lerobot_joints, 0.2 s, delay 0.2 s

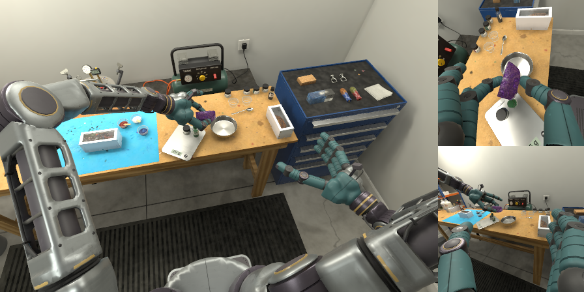R joints 73 33 -1 134 82 79 -88, 468 -441 1171, 91 40 -9, 39 -91 -13, 202, tips 0 -119 232, 37 116 235, 0 116 235, -37 116 235. L joints 8 58 17 86 24 22 -15, 851 -102 1063, 27 -66 -70, -96 -23 -15, 38, tips 0 36 231, 37 -125 232, 0 -30 234, -37 -124 232. Torso joints 240. Camera 45 -16 1936, 57 -11 -82, -20 -98 0
{"right_j1.pos": 73.1, "right_j2.pos": 32.6, "right_j3.pos": -1.1, "right_j4.pos": 134.0, "right_j5.pos": 82.5, "right_j6.pos": 79.3, "right_j7.pos": -87.8, "right_grip.pos": 100, "right_thumb_x.pos": 0.0, "right_thumb_y.pos": -119.0, "right_thumb_z.pos": 232.1, "right_index_x.pos": 36.8, "right_index_y.pos": 116.3, "right_index_z.pos": 234.7, "right_middle_x.pos": 0.0, "right_middle_y.pos": 116.3, "right_middle_z.pos": 234.7, "right_ring_x.pos": -36.8, "right_ring_y.pos": 116.3, "right_ring_z.pos": 234.7, "left_j1.pos": 8.0, "left_j2.pos": 57.9, "left_j3.pos": 16.5, "left_j4.pos": 86.1, "left_j5.pos": 24.1, "left_j6.pos": 22.4, "left_j7.pos": -15.5, "left_grip.pos": 19, "left_thumb_x.pos": 0.0, "left_thumb_y.pos": 36.1, "left_thumb_z.pos": 231.5, "left_index_x.pos": 36.8, "left_index_y.pos": -125.4, "left_index_z.pos": 231.9, "left_middle_x.pos": 0.0, "left_middle_y.pos": -30.0, "left_middle_z.pos": 233.9, "left_ring_x.pos": -36.8, "left_ring_y.pos": -124.0, "left_ring_z.pos": 231.8, "t1.pos": 240.3}

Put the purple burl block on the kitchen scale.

{"right_j1.pos": 73.1, "right_j2.pos": 32.5, "right_j3.pos": -1.1, "right_j4.pos": 134.1, "right_j5.pos": 82.6, "right_j6.pos": 79.2, "right_j7.pos": -87.7, "right_grip.pos": 100, "right_thumb_x.pos": 0.0, "right_thumb_y.pos": -119.0, "right_thumb_z.pos": 232.1, "right_index_x.pos": 36.8, "right_index_y.pos": 116.3, "right_index_z.pos": 234.7, "right_middle_x.pos": 0.0, "right_middle_y.pos": 116.3, "right_middle_z.pos": 234.7, "right_ring_x.pos": -36.8, "right_ring_y.pos": 116.3, "right_ring_z.pos": 234.7, "left_j1.pos": 16.0, "left_j2.pos": 54.3, "left_j3.pos": 16.3, "left_j4.pos": 86.1, "left_j5.pos": 23.2, "left_j6.pos": 33.4, "left_j7.pos": -22.9, "left_grip.pos": 12, "left_thumb_x.pos": 0.0, "left_thumb_y.pos": 25.1, "left_thumb_z.pos": 227.8, "left_index_x.pos": 36.9, "left_index_y.pos": -124.5, "left_index_z.pos": 232.2, "left_middle_x.pos": 0.0, "left_middle_y.pos": -12.9, "left_middle_z.pos": 228.7, "left_ring_x.pos": -36.9, "left_ring_y.pos": -124.1, "left_ring_z.pos": 231.7, "t1.pos": 239.8}
